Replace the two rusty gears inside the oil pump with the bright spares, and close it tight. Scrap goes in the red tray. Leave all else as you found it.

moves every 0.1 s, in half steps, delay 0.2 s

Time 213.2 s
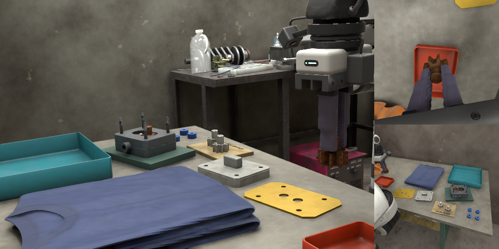C513 R549545403500600501572500570015e629507441

R529578450
R513580475
R503564492
R499536502
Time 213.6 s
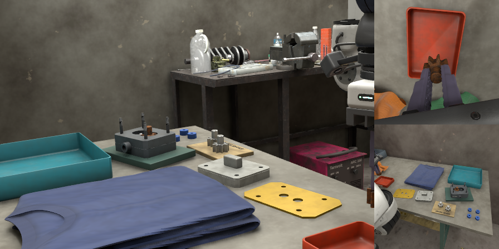C513 R559555388500600500572500569015e631513440

hold
hold
hold
R498528499
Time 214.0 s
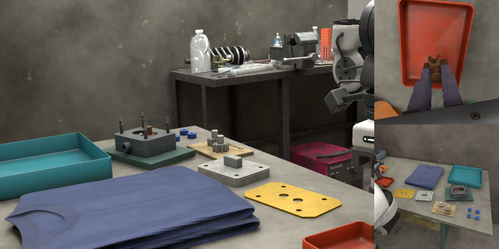C513 R559564387500600500572500569015e632517439

R498552499
R500554500
R500538500500500500514
R500520500
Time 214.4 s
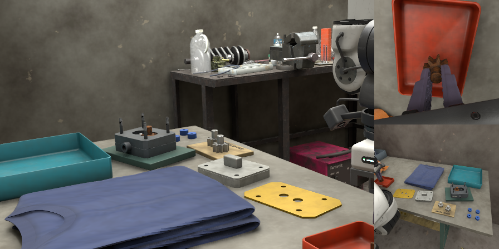C513 R559571387500600500572500569015e632520439

R500506500
hold
hold
hold
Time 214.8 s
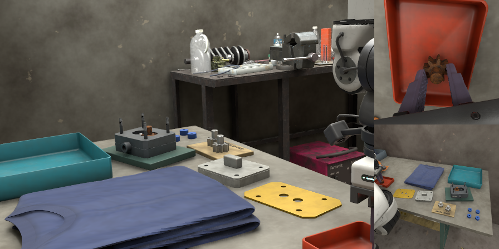C513 R559575387500600500572500569029e633523439

R500478500
R499454502
R495424508
R489410521
R472420548
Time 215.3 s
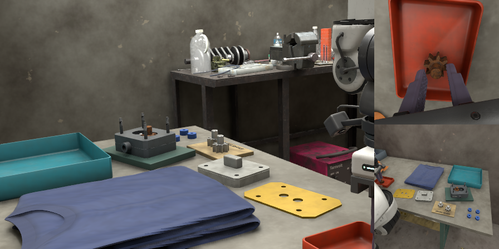C513 R559571387500600500572500569029e632520439

R456446574
R446472589
R443490594
R443500597
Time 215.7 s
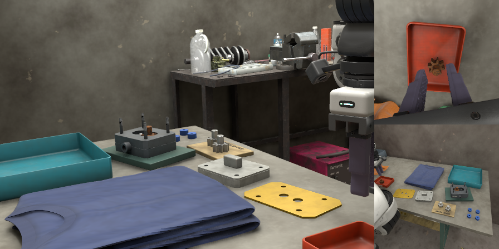C513 R553555397500600500572500569029e631512440

R443500597
R441500597
R441500597
R443500597
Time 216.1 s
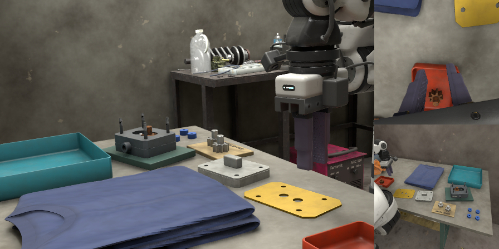C513 R541553417500600500572500570029e628509440

R443500597
R441500597
R441500597
R443500597
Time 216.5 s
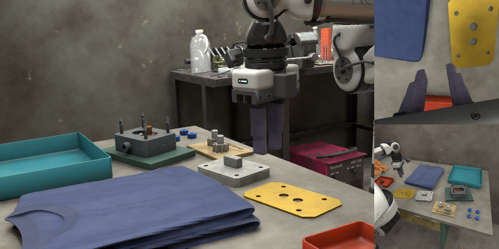C513 R529553438501600500572500570029e619506438

R443500597
R442500596
R442500596
R442500598e411502503
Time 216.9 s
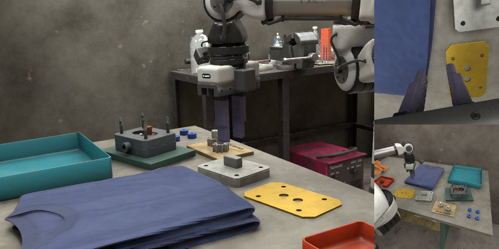C513 R517553459501600500572500570029e604502437

R443500597e402516504
R442500596502500501500e404508513
R441500597
R442500598
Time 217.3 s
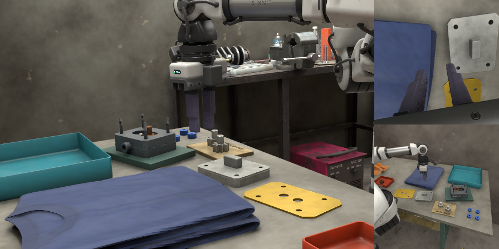C513 R504553480501600499572500570029e584501438

R443500597e402506535
R443500597e397524539
R443500597
R442500596
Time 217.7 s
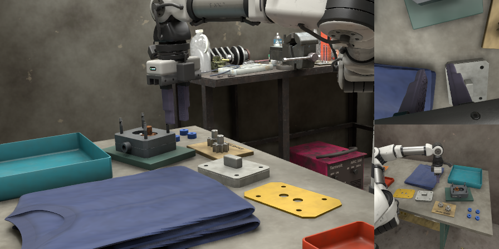C513 R492553501500600500572500570029e562500445

R445500591
R455504575
R466508557
R482506531
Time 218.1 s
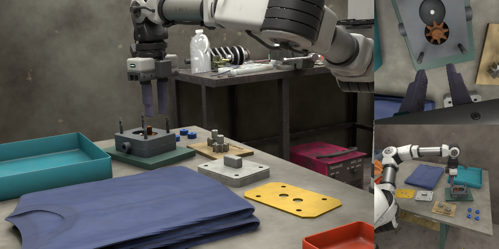C513 R480553522501600499572500570029e543501458

hold
hold
hold
R500524500
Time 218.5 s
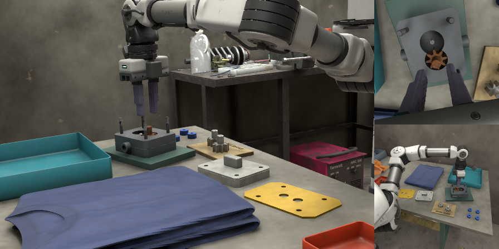C513 R475555530500600500572500570029e536502464

R500550500
R499556497
R499546497
R500526500
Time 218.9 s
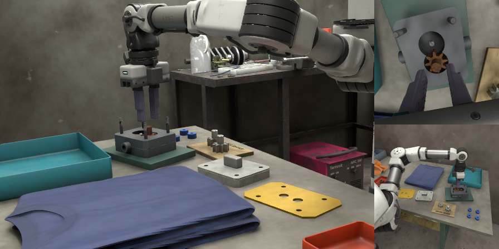C513 R476560530500600500572500570029e536504463

hold
hold
R500500500500500500471
hold
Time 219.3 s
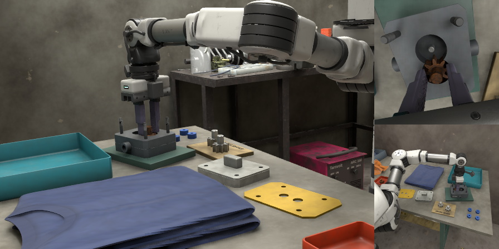C513 R475566530500600500572500570029e535507462

hold
hold
hold
hold
hold
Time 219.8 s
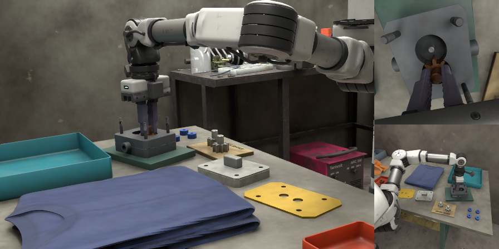C513 R475566530500600500572500570015e535507462

hold
R500490500
R500478500
R500462500
R500450500
R500434500
R504418493
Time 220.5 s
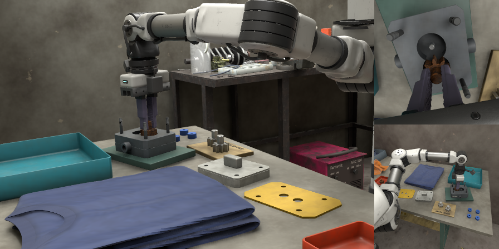C513 R475562530500600500572500570015e536505462

R521430466
R542454434
R554478411
R557492403
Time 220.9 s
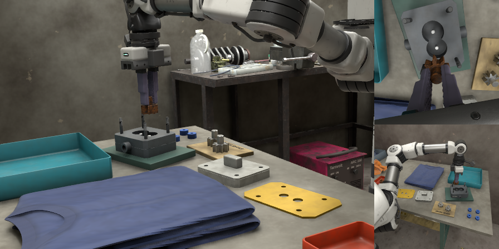C513 R478547525500600500572500570015e540499462

R558498402
R559500403
R559500403
R559500403
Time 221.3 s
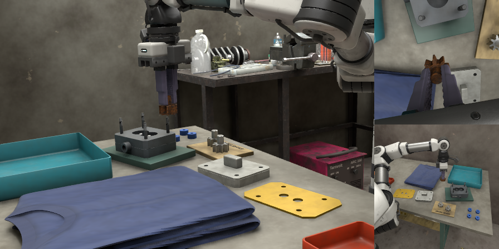C513 R490545504500600500572500570015e557499449

R559500403
R559500403
R558498402
R559498400
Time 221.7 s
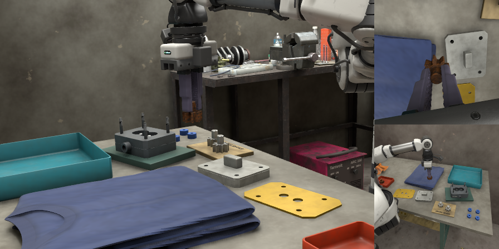C513 R503545483500600500572500570015e577503439

R559500403e598498496
R559500403e595490503
R559498403
R559500403e577500509
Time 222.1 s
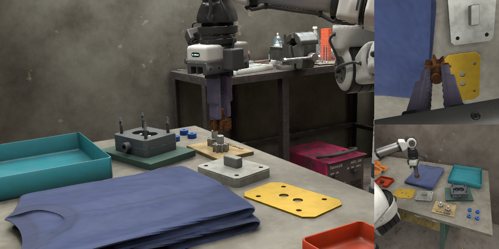C513 R516545462500600501572500570015e598506435

R559500403e575486517
R559498403e566494516
R557498403497500501500
R558500402
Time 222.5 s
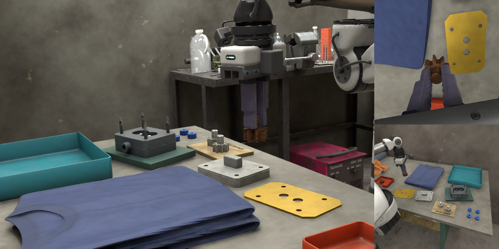C513 R529545441500600501572499570015e615505437

R559500403e541496514
R559500403e536482518
R558508404e527494513
R555522409e521514504
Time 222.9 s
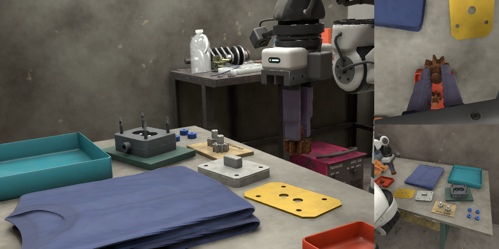C513 R541545419500600500572500570015e626507440

R543552428
R529576450
R514580474
R505566492
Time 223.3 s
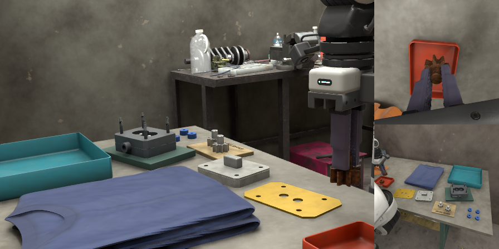C513 R552553402500600500572500570015e631509441

R500536500
hold
hold
hold
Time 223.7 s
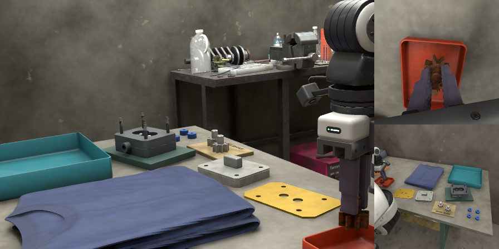C513 R553564400500600500572500569015e633516440

hold
R500528500
R500554500
R500554500
R500538500500500500514
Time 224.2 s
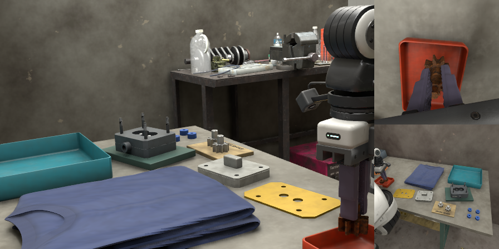C513 R553568400500600500572500570015e633517440

R499520502
R500506500
hold
hold
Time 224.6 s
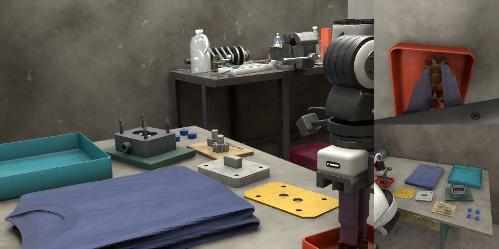C513 R553575400500600500572500570015e634521440

hold
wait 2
R500480500
R498458506
R490448534
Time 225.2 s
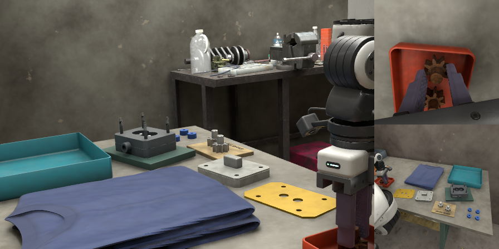C513 R553575400500600500572500570029e634521440

R482452566
R474470590
R472488601
R470498604
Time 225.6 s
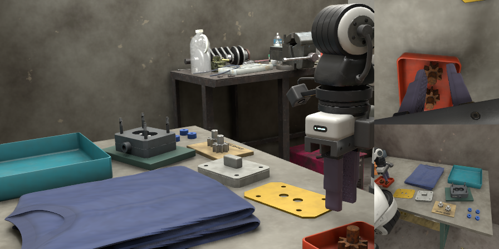C513 R550565409500600500572500570029e634516441

R469500606
R470500607
R470500607
R469500606
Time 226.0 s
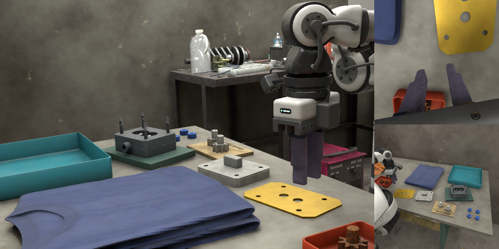C513 R544564432500600499572500570029e634513441

R469502606
R470502607
R470500607
R469500606
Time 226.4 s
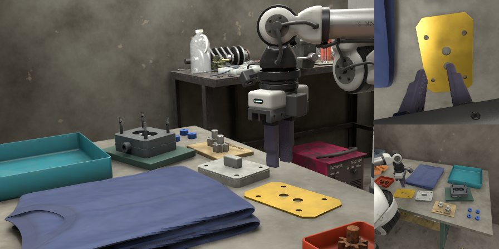C513 R538564455500600499572500570029e628510439

R469500606
R469500606
R471500605
R471500605e398504492
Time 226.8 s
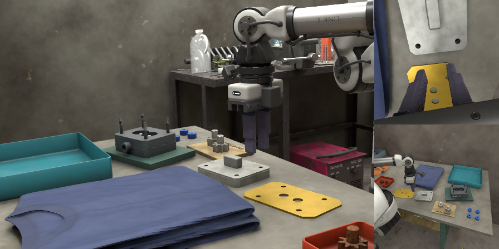C513 R531564478500600499572500570029e614505437

R470500607e389510496
R469500606e385496510
R469500606503500499500e379506516
R471500605e380508526
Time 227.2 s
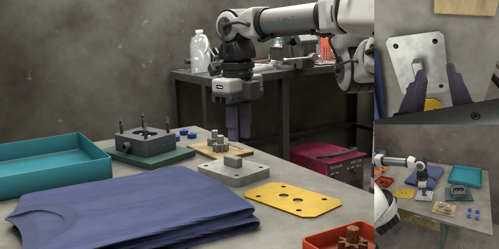C513 R525564501500600499572501570029e592503437

R472500601e387492540
R477500585e407494538
R482500562e425522526
R491500532e458526511
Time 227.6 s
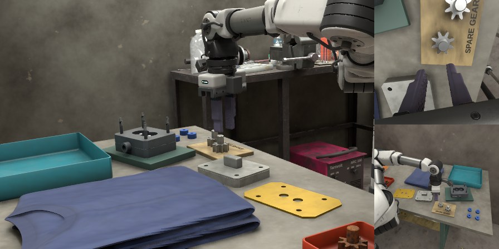C513 R519564523501600500572500570029e566502443

R496500510
hold
hold
hold
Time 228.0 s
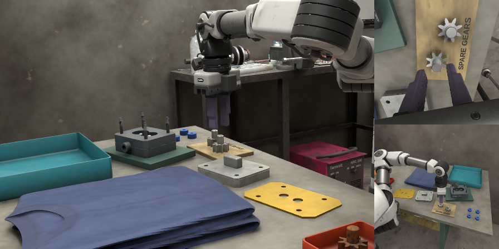C513 R517564529500600500572500570029e556505447

R501518498
R502538497
R502548497
R501546498
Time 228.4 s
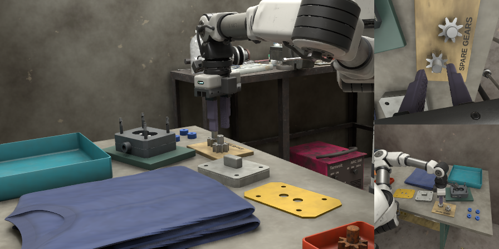C513 R517567528500600500572500570029e556505447

R502530501
hold
hold
R500500500
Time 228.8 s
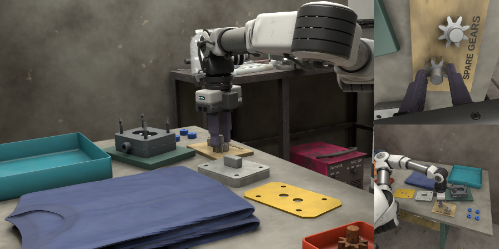C513 R518574528500600500572500570029e555509446

R499498502500500500471
hold
R500498500
hold
R500498500
hold
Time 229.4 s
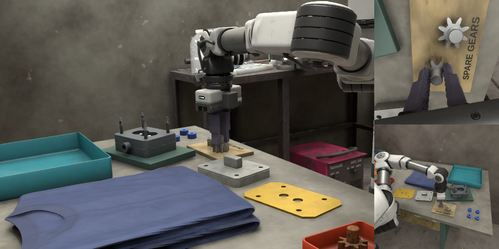C513 R518574528500600500572500570015e555509446

R500496500
R500480500
R500458500
R500436500500502500500
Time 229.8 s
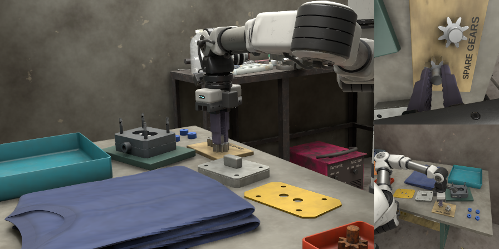C513 R518573528500600500572500570015e555508446

R496418500500504500500
R477412502500506500500
R456418505500506500500
R430442510500506500500
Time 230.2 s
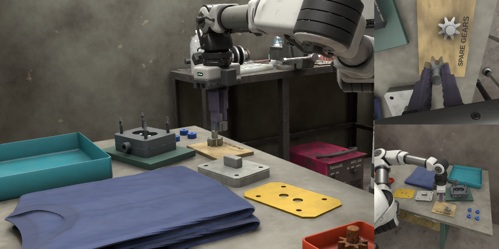C513 R517558528500600500573500568015e557503447

R409468513500506500500
R399488514500506500500
R396498515499506502500
R396502515499506502500
